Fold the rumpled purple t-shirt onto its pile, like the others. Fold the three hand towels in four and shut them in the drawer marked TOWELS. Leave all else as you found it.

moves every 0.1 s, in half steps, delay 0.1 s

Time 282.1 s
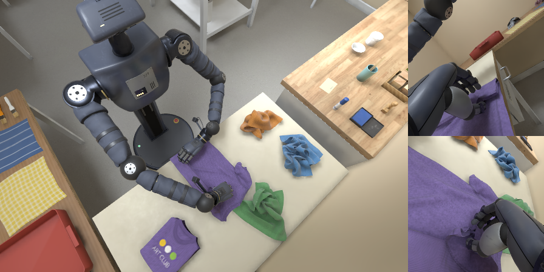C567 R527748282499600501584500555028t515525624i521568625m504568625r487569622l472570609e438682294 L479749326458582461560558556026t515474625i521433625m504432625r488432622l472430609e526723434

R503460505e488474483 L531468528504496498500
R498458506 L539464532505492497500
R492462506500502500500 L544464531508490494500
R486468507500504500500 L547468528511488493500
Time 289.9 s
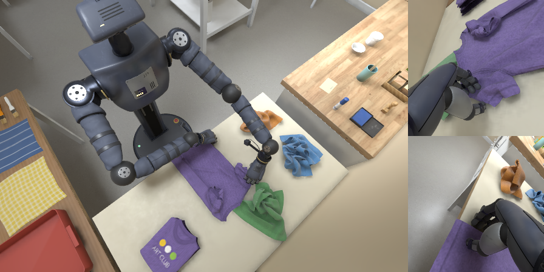C567 R509752351500600499580500560028t515526625i521568625m504568625r487569622l472570609e429683289 L566752303501600499548500588026t515474625i521433625m504433625r488432622l472430609e539694389

hold
Rt500506500i500496501m500496501r500494500l500495500 L500508503t500494500i500505500m499505500r500506500l500505500
Ri500496500
Rt500507499i500495500m500495500r500494500l501494500 Lt500494500i500506500m500505500r500506500l500505500
Rt500507500i500494500m500494500r500494500l501494500 Lt500495500i500506500m500505500r500506499l500505500
Rm500494500r500494500l500494500 Lt500495500i500506500m500505500r500506500l500505500
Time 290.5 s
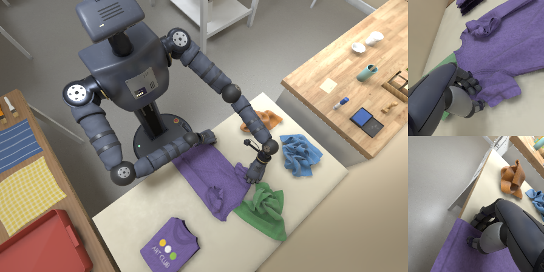C567 R509752351500600499580500560019t515530625i521564625m504564626r487563622l472565610e429683289 L566752303501600499548500588015t515468625i521438626m504438625r488438622l472435609e539694389

R500506500t500505500i500494500m500494500r500494500l500494500 Lt500495500i500506500m500505500r500506500l500505500
Rt501506500i500494500m500494500r500494500l500494500 Lt500494500i500506500m500505500r500505500l501505500
Rt501507499i500494499m500494499r500494499l500494500 Lt500494499i500506499m500505500r500506500l501505500
R501506498t501507499i500493499m500494499r500494499l500494500 Lt500493499i500507499m500505500r500506500l500505500
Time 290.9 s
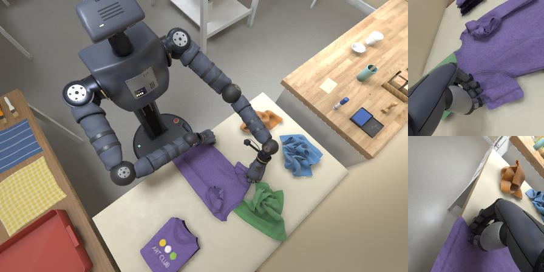C567 R509752351500600499580500560007t514535625i521557626m504557626r487555622l472557610e429683289 L566752303500600499548500588004t515463625i521445626m504444625r488445622l472441609e539694389

Rt501508500i500494500m500494500r500494500l500494500 Lt500492499i500506499m500505500r500506500l500505500
Rt500504500i500495500m500495500 Lt500496500m500505500l500505500
R500506500t500502499i500494499m500495500 L502510501t500497499i499501500m500506500l500505500
Rt501516495i499491497m500495498 Lt502484495i498509497m501504498
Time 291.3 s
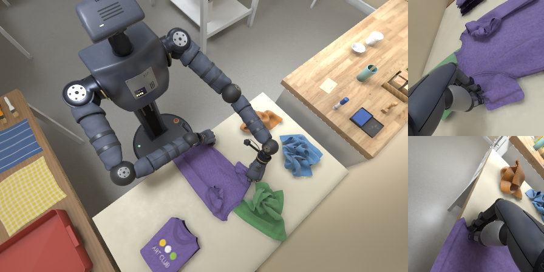C567 R509752351500600499580500561000t515539626i521553626m504551626r487548622l472550610e429683289 L566752303501600499548500588000t515462626i522448626m504448626r487452622l472448609e539694389

R501506498t503530488i498485494m501492496 Lt503469487i498516493m501507495
Rt505542479i497479490m501490493 L502510504t505458478i498522489m501510493
Ri498478489m501489493 L502508504m501510494
hold
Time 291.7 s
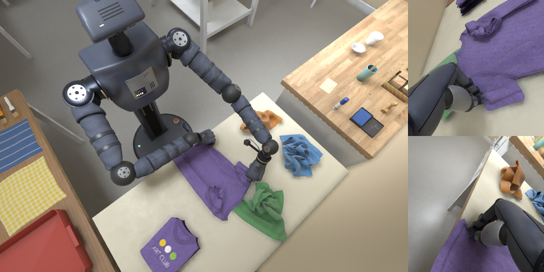C567 R509752351500600500580500561000t514541625i520551626m504550626r487547622l472550610e429683289 L566752303501600499548500588000t513462625i518450625m503450625r488453622l472451609e539694389

R500506500i497480490
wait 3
R500508500
hold
L500510500
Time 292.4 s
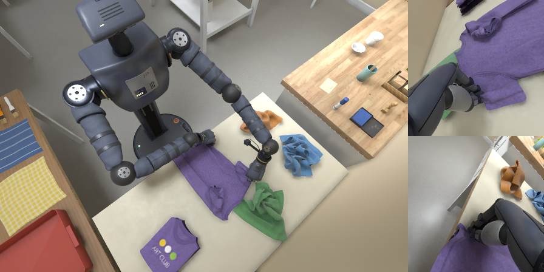C567 R509753351501600500580500560000t514543625i522549625m503550626r487547622l472550610e429683289 L566752303501600500548500588000t515460625i521450626m505450625r488453622l472451609e539694389

R500506500
L499508502
hold
hold
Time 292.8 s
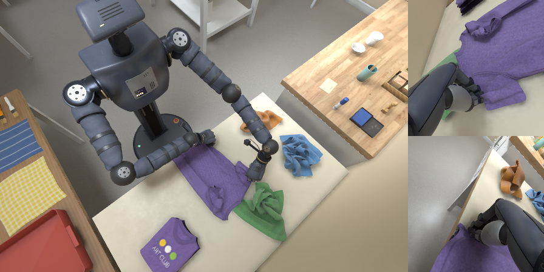C567 R509753351501600499580500561000t514543625i522549625m503550626r487547622l472550610e429683289 L566752303501600500548500588000t515460625i521450626m505450625r488453622l472451609e539694389

R500508500
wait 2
R498504499 L500500500
R497498497503500500500 L497492497
R497492497504500498500 L494482495
R495486496503500497500 L492474494
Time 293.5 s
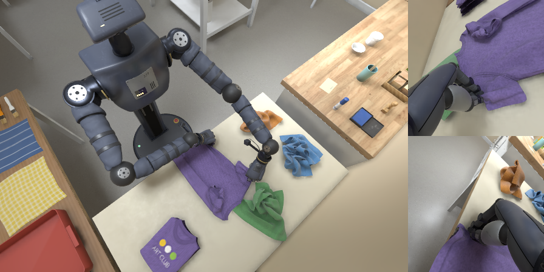C567 R509752350501600501580499561000t513544625i522549625m503550626r487547622l472550610e429683289 L565751303500600500548500588000t514460625i521449626m505450625r488453622l472451609e539694389

R495482496503500497500 L491470492
R494482495503500497500 L489470491499500502500
R492484494504500495500 L488474490500500503500
R492486494505500494500 L486476489
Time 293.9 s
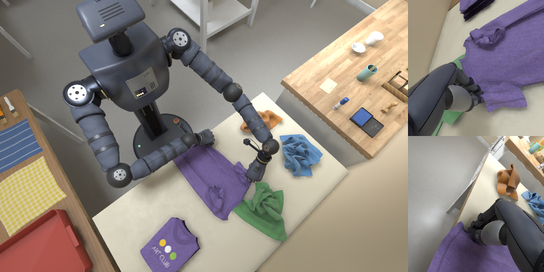C567 R508749350503600502580496560000t513544625i522549625m503550626r487547622l472550610e426682287 L563745301500600500548500588000t514460625i521449626m505450625r488453622l472451609e540693390

R491486492505500494500 L481478485
R488488490506500492500 L480480484500498500500
R486488491506500492500 L480482484
R486490489506500492500 L480482484
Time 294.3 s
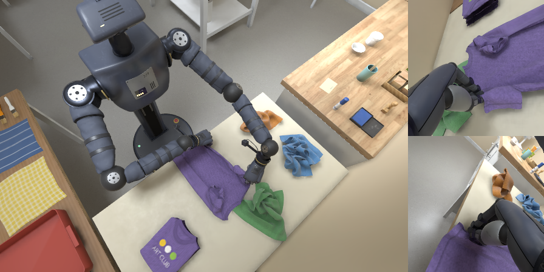C567 R506746348509599507579489560000t513544625i522549625m503550626r487547622l472550610e421682284 L559741298499600500547500588000t514460625i521449626m505450625r488453622l472451609e540692389

R486490489506500492500 L480484484500498500500
R485492487506500492500 L478486482
R483492489506500492500 L478488479
R486494489506500492500 L478490479500498500500
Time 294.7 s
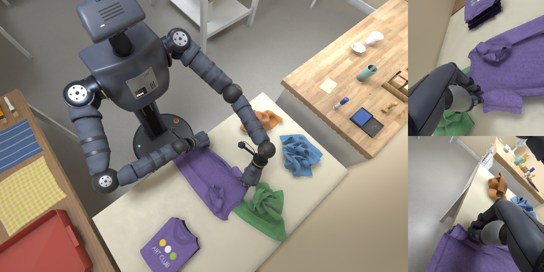C567 R503743346514598511578482560000t513544625i522549625m503550626r487547622l472550610e414683282 L555737294499600500547500588000t514460625i521449626m505450625r488453622l472451609e539691387

R486496489506500492500 L477492481
R486498489506500492500 L477494481
R486500489506500492500 L477496481498498499500
R485500490509500492500 L477500481
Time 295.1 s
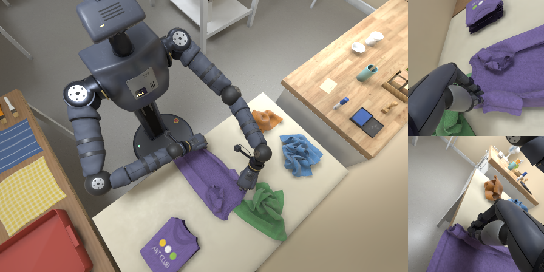C567 R500743343520597516577474559000t513544625i522549625m503550626r487547622l472550610e408683280 L550736290500600500546500589000t514460625i521449626m505450625r488453622l472451609e538691384

R486502491508500491500e474498494 L474502481500498500500
R489504491508500491500 L475502480
R489504491506500492500 L478502479500498500500
R489504491506500492500 L478504479500498500500
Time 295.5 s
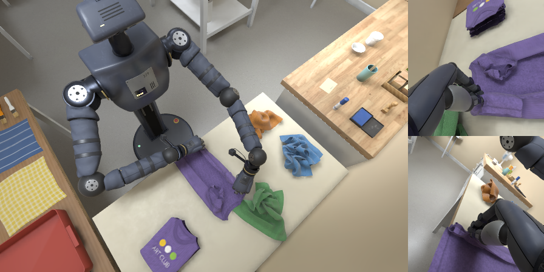C567 R498743341527594521575466557000t513544625i522549625m503550626r487547622l472550610e402683279 L545736286500600500544500590000t514460625i521449626m505450625r488453622l472451609e535691381

R489504491508500491500 L477506481500498500500
R489506491508500491500 L477506481
R488506490506500492500t507529483 L477508481500498500500
R486508491508500491500 L477508481
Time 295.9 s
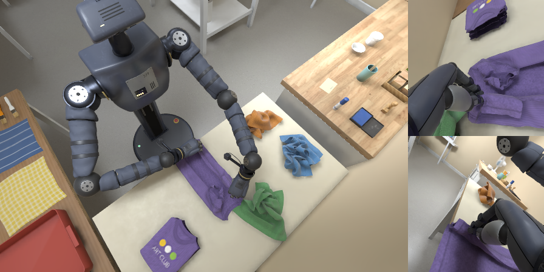C567 R495744340532591526573459555000t513550622i522548625m502552627r487547622l472550610e396687279 L540737281500600500543500590000t514460625i521449626m505450625r488453622l472451609e533691378

R486510491508500491500 L477510481500496500500
R486512489506500489500 L480512484
R488512490506500489500 L481516485
R486514491508500491500 L484520485500496500500
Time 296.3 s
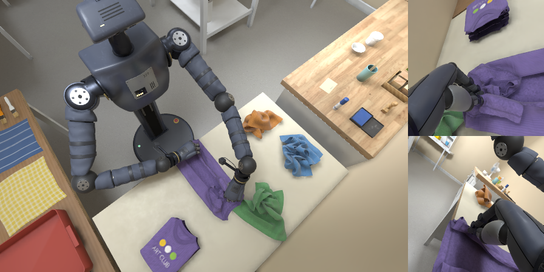C567 R493746337539587530569451552000t513550622i522548625m502552627r487547622l472550610e387696283 L535740277500600501541500591000t514460625i521449626m505450625r488453622l472451609e529691375

R489514491508500491500 L486520486
R491514492506500492500 L486518489
R494512495504500495500 L491514492
R495508496501500496500 L492510494497498500500
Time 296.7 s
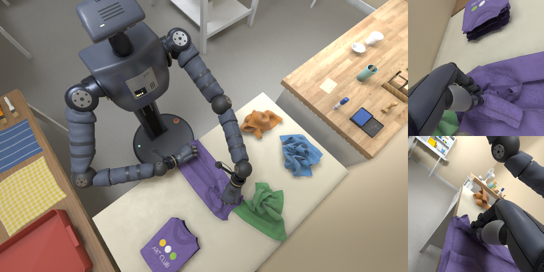C567 R491749336544583535566444550000t513550622i522548625m502552627r487547622l472550610e380705289 L532744275500600501540499592000t515460625i521449626m505450625r488453622l472451609e526692372

R498504499
hold
hold
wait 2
L500500500
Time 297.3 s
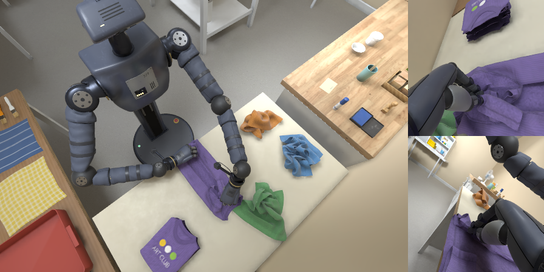C567 R490749335545582535565443550000t513550622i522548625m502552627r487547622l472550610e379707291 L532745274500600500539501592000t515460625i521449626m505450625r488453622l472451609e525693372

hold
R497500497
R493498496 L498502499
R490498497 L497502497503500500500
R488500496 L497502497
R488500493e488494498 L497502497
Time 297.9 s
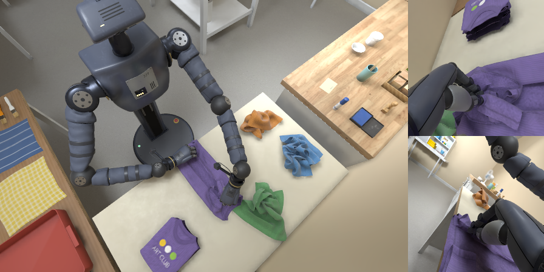C567 R489749335545582535565443550000t513550622i522548625m502552627r487547622l472550610e377707291 L531745274500600500539500592000t515460625i521449626m505450625r488453622l472451609e525693371

R489500494e490494497
R493500496e491496498 L497502500
R494500498e494498501
Re496500502 L500502500
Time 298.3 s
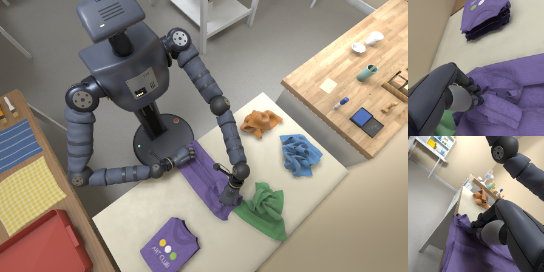C567 R487749334545582535565443550000t513550622i522548625m502552627r487547622l472550610e375706290 L531746273500600501539499592000t515460625i521449626m505450625r488453622l472451609e524692370

hold
hold
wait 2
Rt506525486i497485493m502489494r500501500l500501500 Lt505465482i498519491m500508496r500498500l500498500
Rt504507496i499498498m502500497r500508500l499505500 Lt503483492i500503498m500498498r500493500l499492501
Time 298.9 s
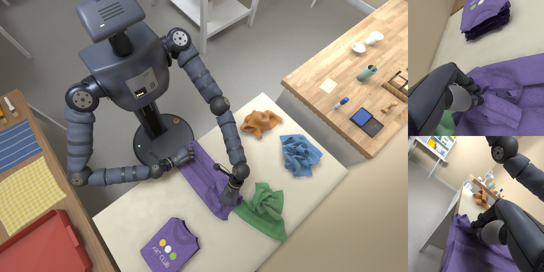C567 R487749333545582535565443550000t513550622i522548625m502552627r487547622l472550610e375706291 L531746273500600501539499592000t515460625i521449626m505450625r488453622l472451609e524692370

Rt503484501i500512500m502510498r499517500l499515500 Lt501506499i500489500m500489500r500483500l499485501
Rt502477502i500516501m501510498r500514500l500519500 Lt500515500i499485501m500488500r500486500l500485500
Rt503476503i499515501m500511500r501508499l501513500 Lt501518501i499483500m500485501r500492499
Rt501487501i499510500m500508500r501506500l501507499 Lt500512500i500491499m500491500r500493500l501494499
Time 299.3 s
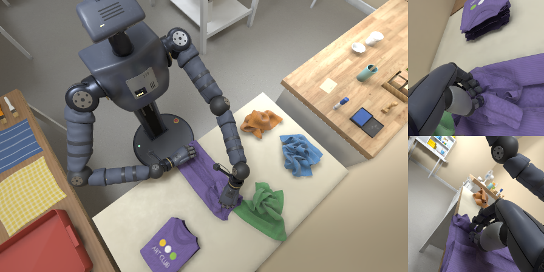C567 R487749333545582535565443550012t515534624i522561626m504561625r487562622l471566610e375706291 L531746273500600501539499592015t515468624i521437626m504439625r488438622l472436610e524692370

Rr500505500 Lt500503500i500498499m500496501r500495500l501495499
Ri500502500
hold
hold
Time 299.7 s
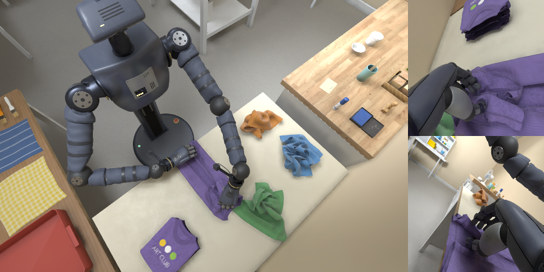C567 R487749333545582535565443550026t515526624i521568626m504567625r487568622l472570609e375706291 L531746273500600501539499592027t515474624i521432625m504432626r487432622l473430609e524692370

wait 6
R495494496500502500500 L500490500
R489486491 L500476500498498499500e516492508
R480478484 L500462503498494499500
R471470476500502500500 L502452504500492500500
R464466468499504504500 L508452509500492500500
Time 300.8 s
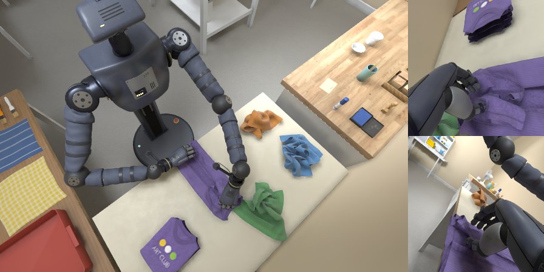C567 R484747331546582534566443549026t515526624i521568626m504568625r487568622l472570609e372704290 L531742273500600500537500593027t515474624i521432625m504432626r487432622l473430609e527691372

R462468464495508509500e465444477 L516456515500490500500
R466470462493510512500 L522464523499490502500
R470470458493512512500 L530468530499490502500
R471474456493510512500 L536474535500488500500
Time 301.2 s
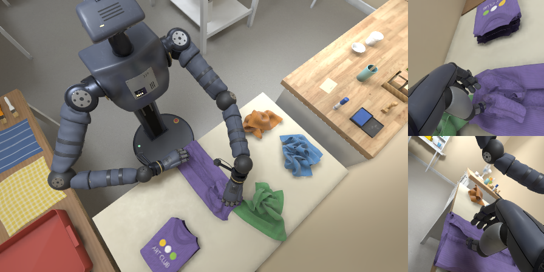C567 R476740324543585529571448547026t515526624i521568626m504568625r487568622l472570609e364693286 L534732276500600500531500595027t515474624i521432625m504432626r487432622l473430609e532690377

R473474454491510514500 L539476537500488500500
R475476451491512514500 L538480539500488500500
R481474448491514514500 L538486539500488500500
R488476449493516515500 L535490536502490501500
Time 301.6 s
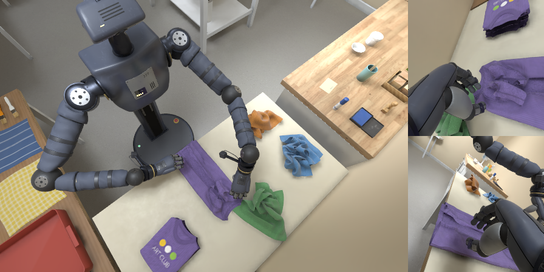C567 R470734313537591520580458543026t515526624i521568626m504568625r487568622l472570609e358682284 L542727284500600499522501598027t515474624i521432625m504432626r487432622l473430609e539690385

R495476447495520516500 L532494531502494501500
R502480444495520516500 L527496527500494500500
R507482444495520516500e512472489 L523496526500494500500
R513484446496518515500e519474487 L521496525500494500500
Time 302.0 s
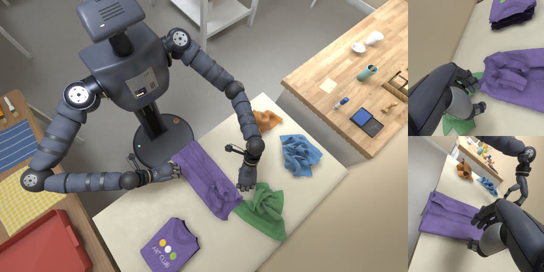C567 R468729301528595512589470533026t515526624i521568626m504568625r487568622l472570609e357675282 L549725291500600500516500599027t515474624i521432625m504432626r487432622l473430609e542691392

R519484446496518515500 L519498524500496500500
R520486447496516512500 L518500520500496500500
R521488450496514512500 L515498517500496500500
R519492461497512510500 L510498513
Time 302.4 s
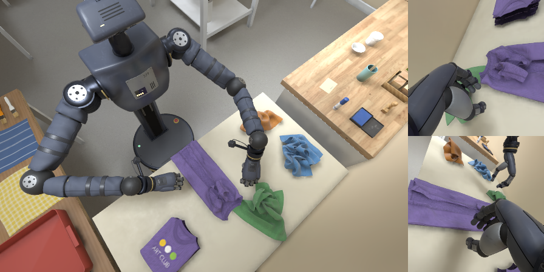C567 R472726289519598506596480522026t515526624i521568626m504568625r487568622l472570609e362671279 L553725296500600499512501599027t515474624i521432625m504432626r487432622l473430609e545691397

R516494471498510506500 L508500509500498500500
R508496484497506503500 L505500507
R504498493
hold
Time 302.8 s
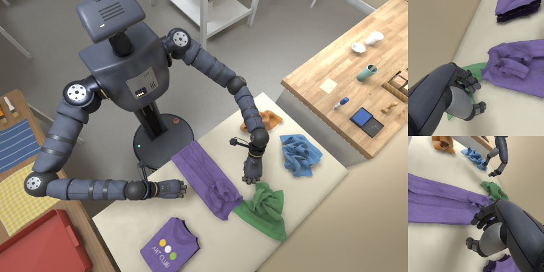C567 R475725282514599503598486515026t515526624i521568626m504568625r487568622l472570609e366670278 L555725299500600499510501599027t515474624i521432625m504432626r487432622l473430609e545692399

L500500500
hold
R500500500501502498500t500496501i500504500m500504501r500504500l500504500 L492500509t500504500i500496500m500496500r500496500l500496500
R500500503503504497500 L478500526496500502500
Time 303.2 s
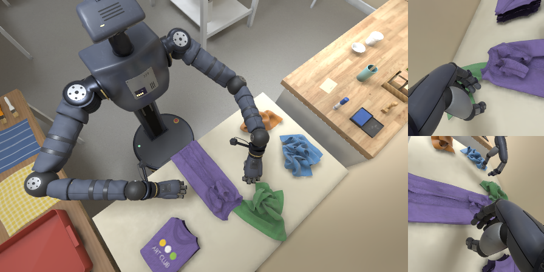C567 R475725282514599503598486515027t515526624i521568626m504568625r487568622l472570609e366670278 L555725299500600499510501599027t515474624i521432625m504432626r487432622l473430609e545692399

R501500506504508495500t500497500m500503500 L464502548491500505500e512518564
R501502508505512494500 L451502563486500507500
R502504510505514494500 L443504570485500509500
R500506513505514494500 L440506570487502510500
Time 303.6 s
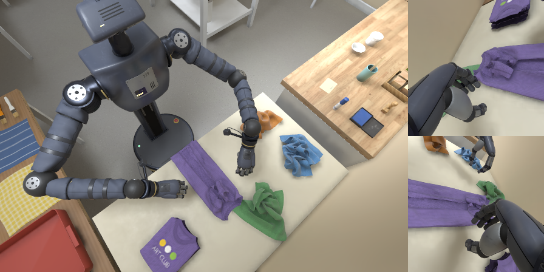C567 R475726283518598505598482508034t515523624i521572626m504571625r487572622l472574609e365670278 L546725309497600492510509599034t515478624i521429625m504428626r487428622l473426609e547695412

R500508516506514492500 L441508568487502510500
R502508517506514492500 L440510567485500509500
R501508521506514492500 L440510567485500509500
R500510526505516491500 L441512566484498507500
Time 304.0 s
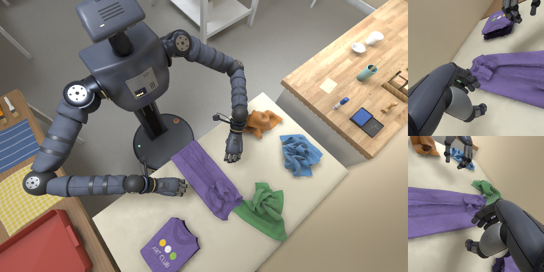C567 R476727286524597507597476496034t515523624i521572626m504571625r487572622l472574609e363672279 L533727324491598481510520597034t515478624i521429625m504428626r487428622l473426609e546700432

R493514533501516486500 L439516562482494506500
R486518548498516480500e462558531 L436520556480488502500
R476522561496518479500 L434522549477484499500
R470526568495518478500 L433524544477484499500
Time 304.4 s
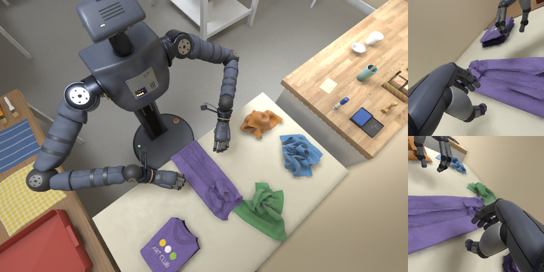C567 R474730295535593504593466485034t515523624i521572626m504571625r487572622l472574609e357680283 L519730336490594466503534594034t515478624i521429625m504428626r487428622l473426609e541702451

R469526576493516477500 L434526539479486501500
R468530580494516479500 L437530536479486501500
R465534580494516479500 L437534536478484498500
R464538579495516478500 L436538541478482498500
